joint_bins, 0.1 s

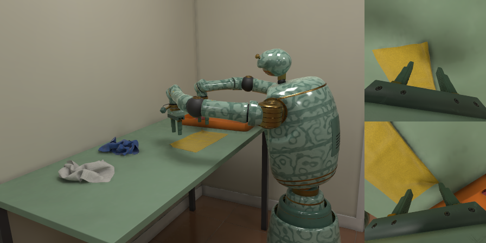R joints 114 19 -97 69 135 -110 21, 620 -116 71, 0 -1 -100, 90 -45 0, 67. L joints 109 18 -89 61 132 -117 -37, 645 138 73, -1 0 -100, 88 -48 -1, 59. Torso joints 205. Base. Camera -294 1541 548, 52 -82 -24, -85 -53 -5

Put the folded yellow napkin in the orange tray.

135 129 120 135 132 135 142 154 128 124 131 125 128 125 116 136 128 128 128 128
